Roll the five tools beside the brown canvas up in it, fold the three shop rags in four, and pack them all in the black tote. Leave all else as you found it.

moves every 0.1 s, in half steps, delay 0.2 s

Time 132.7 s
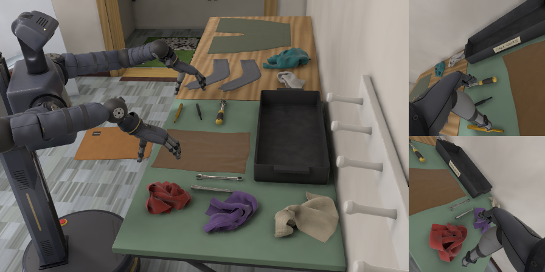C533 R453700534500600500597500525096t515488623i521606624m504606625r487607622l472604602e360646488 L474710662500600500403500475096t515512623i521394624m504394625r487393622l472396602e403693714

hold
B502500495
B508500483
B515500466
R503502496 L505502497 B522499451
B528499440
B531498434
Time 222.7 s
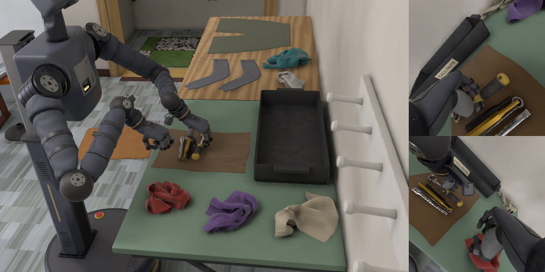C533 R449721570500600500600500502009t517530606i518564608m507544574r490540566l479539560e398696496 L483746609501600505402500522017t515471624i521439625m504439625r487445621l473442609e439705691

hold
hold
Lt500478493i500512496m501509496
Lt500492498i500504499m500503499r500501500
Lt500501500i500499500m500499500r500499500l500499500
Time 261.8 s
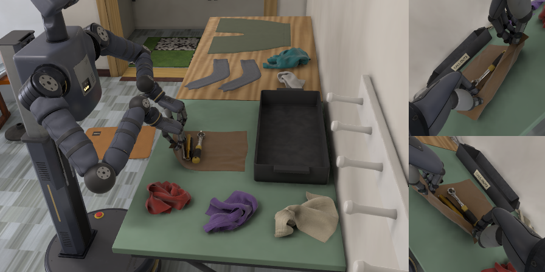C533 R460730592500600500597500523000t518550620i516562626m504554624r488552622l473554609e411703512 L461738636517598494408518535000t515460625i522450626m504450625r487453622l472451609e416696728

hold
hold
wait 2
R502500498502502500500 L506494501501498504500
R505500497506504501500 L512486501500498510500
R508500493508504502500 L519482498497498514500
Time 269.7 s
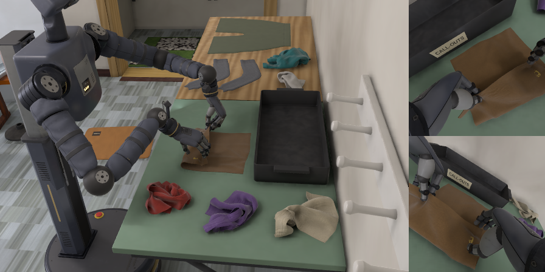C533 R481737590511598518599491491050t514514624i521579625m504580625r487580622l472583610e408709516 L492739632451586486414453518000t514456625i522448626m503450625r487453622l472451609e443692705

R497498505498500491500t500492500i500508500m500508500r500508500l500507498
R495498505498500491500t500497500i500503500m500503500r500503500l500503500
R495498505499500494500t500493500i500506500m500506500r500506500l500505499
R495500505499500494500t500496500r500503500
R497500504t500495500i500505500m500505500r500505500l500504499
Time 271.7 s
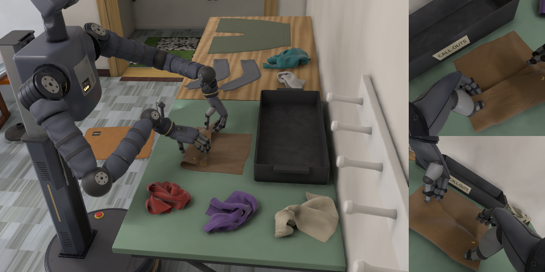C533 R479736593522596515597479491080t515499624i521594625m504594625r487595622l472594607e406711518 L494739631456589485411459518019t515470624i521437625m504437625r487438622l472437609e442693705

L496496499497500487500t500509500i500491500m500490500r500489500l501490500
L496496499497500487500t500503500i500497500m500497500r500495500l500496500
L496494499499500485500t500508500i500492500m500492500r500492500l500492500
L494494499499500485500t500503500i500497500m500497500r500497500l500497500
L492496498497500487500t500507500i500493500m500493500r500493500l500493500
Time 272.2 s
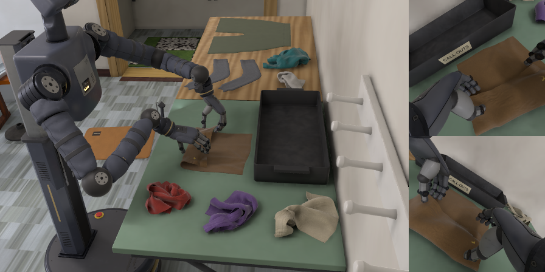C533 R479736593522596515597479491080t515499624i521594625m504594625r487595622l472594607e406711518 L494738631468593484406471520036t515479624i521427625m504427625r487427622l472425610e439693709

L494496499497500487500t500504500i500497500m500497500r500497500l500497500
L494496501499500487500t500507500i500494500m500494500r500494500l500494499
L492496500499500487500t500503500i500497500m500497500r500497500l500497499
L492496498497500487500t500506500i500494500m500494500r500494500l501497500
L492496498497500487500t500503500i500497500m500497500r500497500l500497500
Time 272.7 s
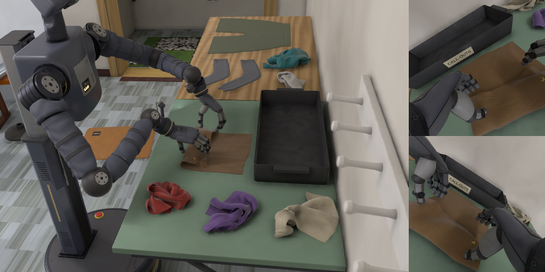C533 R479736593522596515597479491080t515499624i521594625m504594625r487595622l472594607e406711518 L493737631480596482403484520053t515487624i521419625m504419625r487419622l472416609e436694713

L490498500497500487500t500506500i500494500m500495500r500494500l500495500
L490498500499500485500t500503500i499497500m500497500r500497500
L490498500499500485500t500506500i499495500m500495500r500495500
L488496499497500487500t500504500i500497500l500498499
L488498499497500487500t500506500i500495500m500495500r500495500l500495498
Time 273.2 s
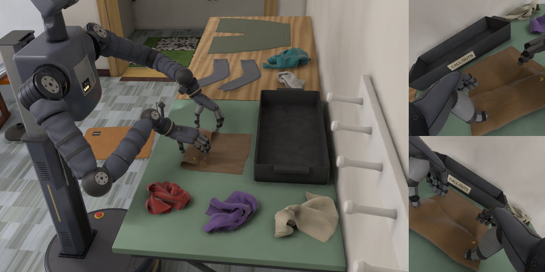C533 R479736593522596515597479491080t515499624i521594625m504594625r487595622l472594607e406711518 L491736631493598480402497520066t515493624i521412625m504413625r487412622l472410609e432695716

L488498499499500487500
L488498499499500487500t500505500i500495500m500495500r500495500l500495498e490500510
L490498498498500489500i500496500m500496500
L492498498498500491500t501503500i500497500m500497500r500497500l500498499
L494498499499500494500
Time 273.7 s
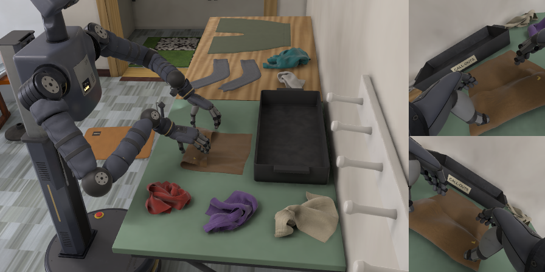C533 R479737593522596515597479491080t515499624i521594625m504594625r487595622l472594607e406711518 L488735630505597478402509520081t514501624i521405625m504406625r487405622l472404607e427697719

hold
L498500500l500499500
hold
hold
R497486483498492500500 L496500489502500500500t500502500i500498500m500498500r500498500l500499499
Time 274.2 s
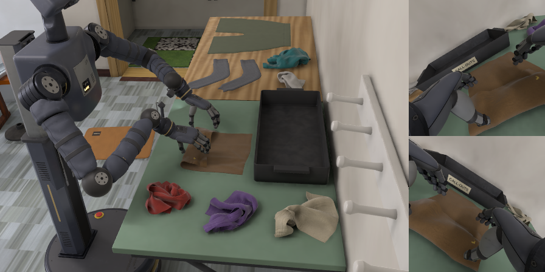C533 R479736593522596515597479491080t515499624i521594625m504594625r487595622l472594607e406711518 L488735630508597477403513520085t515503624i521403625m504404625r487403622l472402606e426697720

R497474465498482500500 L492500478506500501500t500504500i500496500m500495500r500496500l500496498
R500468451496472499500 L491498467511498504500i500496500r500496500
R501468445496466497500e486440421 L489498463513498505500t500502500m500497500r500497500
R503476446497464495500 L489500465511500504500t500501500i500499500
R504484450497462493500 L490502471507500504500m500499500
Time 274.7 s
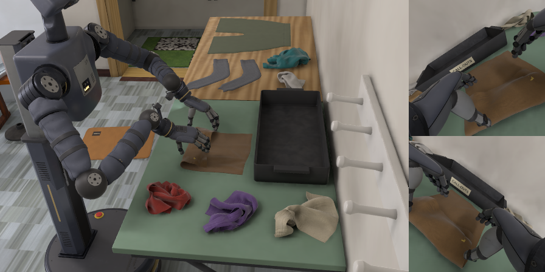C533 R479731585520597516597479507080t515499624i521594625m504594625r487595622l472594607e404706509 L486735625506598483402510520094t515507624i521399625m504399625r487399622l472400604e429699716

R508490455498462491500 L491502474507500504500
R509492457498464491500 L493502474508500502500t500501500i500499500m500499500r500499499l500499500
R511494457498464491500 L493502474508500502500
R515494458498464489500 L493504476507500504500m500499500
R516494463498464489500 L494504480507500504500
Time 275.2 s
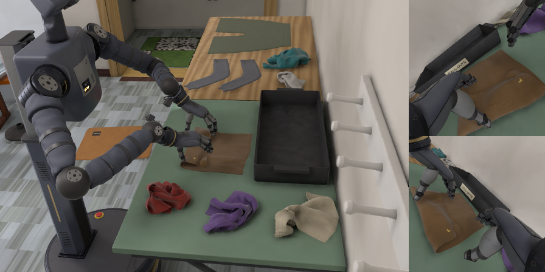C533 R481728572521596520587473540080t515499624i521594625m504594625r487595622l472594607e398691492 L483736618504599490402506520096t515509624i521397625m504398625r487398622l472399604e434702705

R517496467498464491500 L495504483508500502500r501499500l500499500
R520496472498466491500 L497506485508500502500
R521496476497472493500 L496506489505500503500
R517498485499476494500 L497504493504498503500
R512500492499480496500e509502506 L499502496504498501500
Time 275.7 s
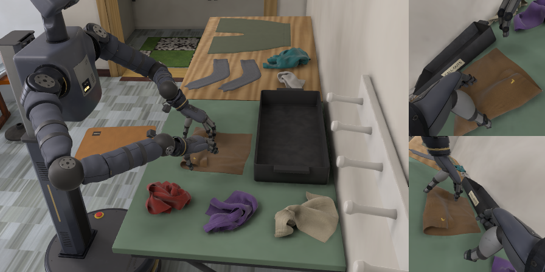C533 R487726562522594525566467568080t515499624i521594625m504594625r487595622l472594607e399676485 L482737613501600498402501520096t515509624i521397625m504397625r488396621l472399604e438704697

Re505500503
hold
R500500502
L500500500
L500502500
L500508500
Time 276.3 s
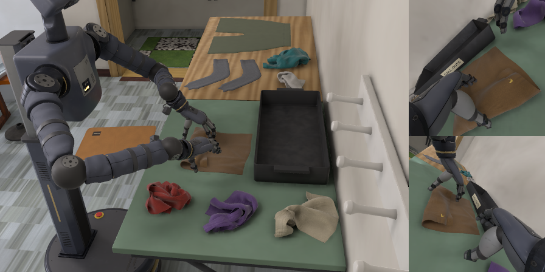C533 R488726561521594526559466573080t515499624i521594625m504594625r487595622l472594607e400676486 L482738612500600500402500520096t515509624i521397625m504397625r488396621l472399604e439704695

L500516500
L498522500500502500500
L498528498
L500528500e496502501
L498524500
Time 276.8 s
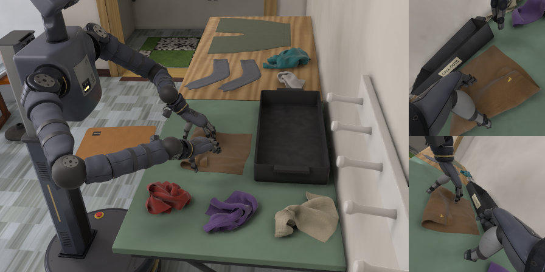C533 R488726561521594526559466573080t515499624i521594625m504594625r487595622l472594607e400676486 L482741612500600500402500521096t515509624i521397625m504397625r488396621l472399604e438705695

L500518500500500500500
L498516500
hold
L500502500
hold
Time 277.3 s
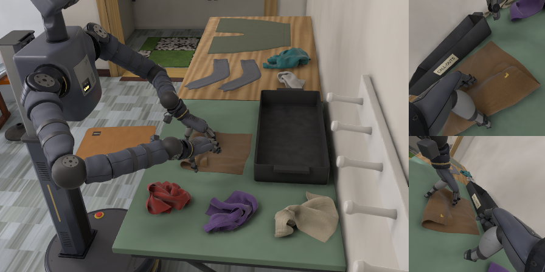C533 R488726561521594526559466573080t515499624i521594625m504594625r487595622l472594607e400676486 L481747612500600500402500521096t515509624i521397625m504397625r488396621l472399604e436706696

hold
Lt500499500i500501500m500501500r500501500l500499500
hold
Lt500497500i500503500m500504500r500504500l500502501
Lt500495501i500503501m500501500
Lt500496500i500503500m500502500r500504500l500499500
Lt500497501i500501500r500505500l500504502
Lt500493501i500503500m500502500
Lt500499500i500499500m500500499r500503500
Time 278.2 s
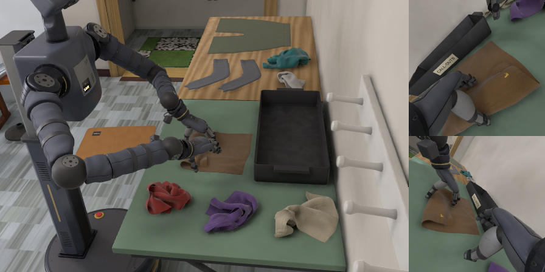C533 R488726561521594526559466573080t515499624i521594625m504594625r487595622l472594607e400676486 L482747612500600500402500521089t515504625i521401626m504400625r488401621l472400605e436706696

Lt500494501i500502501m500501500
Lt500501499i500501499m500502500r499498500l500498499
Lt500497500i500502500r499502500l500501501
Lt500499499i500500499m500503500r500501500l500501500
Lt500498500i500501500m500501500r500504500l500503501
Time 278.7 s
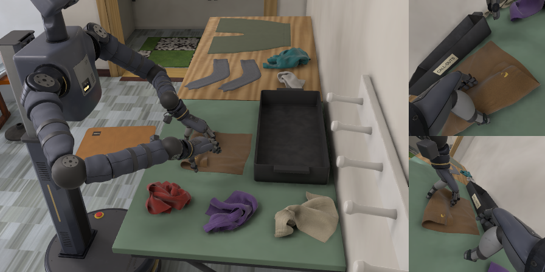C533 R488726561521594526559466573080t515499624i521594625m504594625r487595622l472594607e400676486 L481747612500600500402500521084t515502625i521404626m504402625r487404621l472404607e436706696

Lt500492501i500504500m500503500r500504500l500502501
Lt500485501i500508501m500504500l500503501
Lt500483501i500508501m500505500
Lt500486500i500506500m500504500r500502501l500502501
Lt500490499i500505500m500504500r500504500l500503501
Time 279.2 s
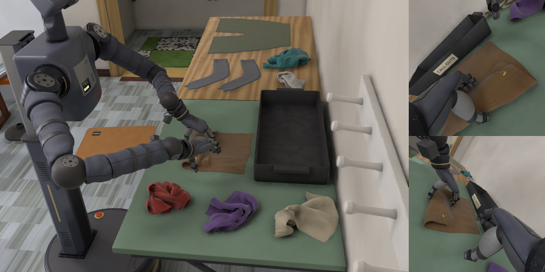C533 R488726561521594526559466573080t515499624i521594625m504594625r487595622l472594607e400676486 L481747612500600500402500521071t516495625i521410626m504407625r487409621l472408608e436706696

Lt500491499i500506500m500504500r500505500l500504501
Lt499490499i500508500m500505500r500505500l500505500
Lt499489499m500504500r500504500l500504500
Lt500488499i500509500m500504500r500503500
L500502500t500487499i500510500r500503500
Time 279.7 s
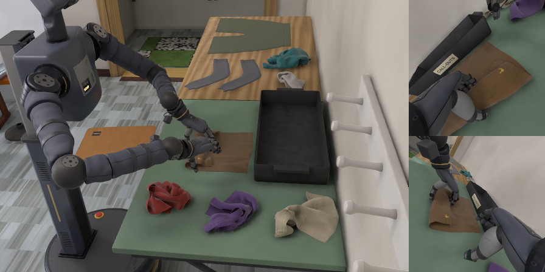C533 R488726561521594526559466573080t515499624i521594625m504594625r487595622l472594607e400676486 L482747612500600500402500520062t516490625i521412626m504413625r487416621l472415609e436706696

Lm500504500l500501500
hold
Li500510499l500501500
hold
Lm500503499r500503500
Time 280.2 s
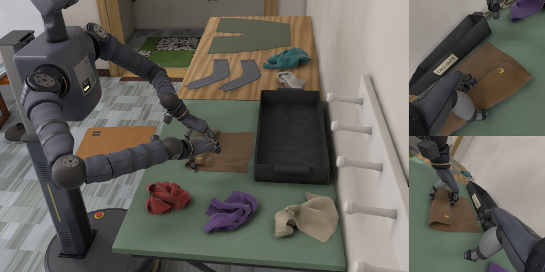C533 R488726561521594526559466573080t515499624i521594625m504594625r487595622l472594607e400676486 L482747612500600500402500521062t516490625i521412626m504415626r487417621l472417609e436706696

Lt500485498i500510500m500504499l500501500
hold
Li500511500r500503500l500501500
L500502500500498500500m500504500r500504500l500501500
hold
